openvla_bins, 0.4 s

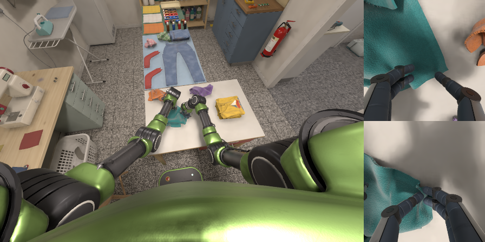R 34 -44 978, -1 44 90, 97 23 -10, 0, tips 0 -10 145, 12 5 147, -12 4 146. L -68 -130 998, 0 45 89, -21 -87 44, 40, tips 0 29 145, 12 -28 147, -12 -28 147. Base. Head -9 63. Camera 1696, 0 -45 -89

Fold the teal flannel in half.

128 128 128 128 128 128 0 128 128 128 128 128 128 128 128 128 125 128 136 126 128 128 82 128 128 128 128 128 128 128 128 128 128 128 128 128 128
